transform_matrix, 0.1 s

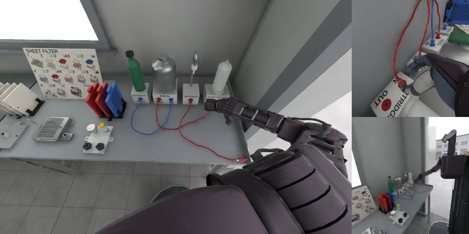R 466 -392 905, 47 -61 -64, 55 77 -32, 31, tips 13 17 104, 20 61 106, 6 61 105, -8 33 55, -18 33 50. Base. Head -22 56. Camera 116 -30 1485, 51 -21 -83, -38 -93 0
matrix: -0.690 0.549 0.471 0.466 0.200 0.770 -0.605 -0.392 -0.695 -0.324 -0.642 0.905; gripper: 0.031; thumb: 0.013 0.017 0.104; index: 0.020 0.061 0.106; middle: 0.006 0.061 0.105; ring: -0.008 0.033 0.055; little: -0.018 0.033 0.050
base: 0.000 0.000 0.000
head: -0.386 0.982

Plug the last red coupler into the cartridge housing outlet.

matrix: -0.567 0.653 0.502 0.454 0.269 0.723 -0.636 -0.391 -0.779 -0.225 -0.586 0.908; thumb: 0.012 0.017 0.104; ring: -0.008 0.034 0.054
